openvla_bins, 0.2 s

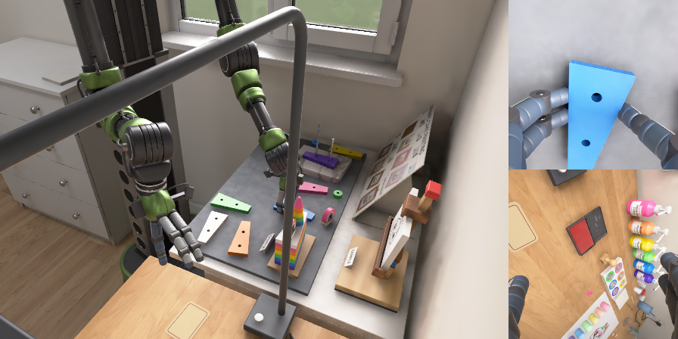R -156 176 740, 35 94 1, 58 -21 -79, 126, tips 0 -75 146, 12 74 147, -12 74 147. L 113 119 1205, 2 83 56, 45 -51 73, 43, tips 0 31 144, 12 -30 146, -12 -29 146. Base. Camera 835, 0 -81 -59

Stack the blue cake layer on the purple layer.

128 128 128 128 128 128 255 128 128 128 128 128 128 128 128 128 128 127 127 128 128 128 55 128 122 125 128 133 126 128 132 126 128 128 128
